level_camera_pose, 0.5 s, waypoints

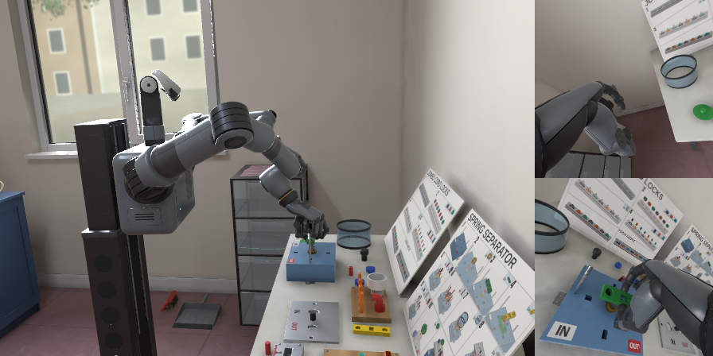R 114 476 1243, 3 100 0, 93 -3 -38, 11, tips 17 25 108, 25 60 109, 6 45 65, -13 42 58. L 76 359 1624, 1 100 1, -97 1 -22, 23, tips 18 -19 108, 26 -73 109, 6 -44 75, -13 -40 66. Base. Camera 573, -1 22 98, 100 5 0
R529619561503600500593497462011t500500500i500500500m500500500r500500500 L519590656501600501403501478023t500500500i500500500m500500500r500500500 B500500500

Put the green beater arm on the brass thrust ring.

R529624561503600500593497462008t502502499i500496498r500499501 Lm500500499
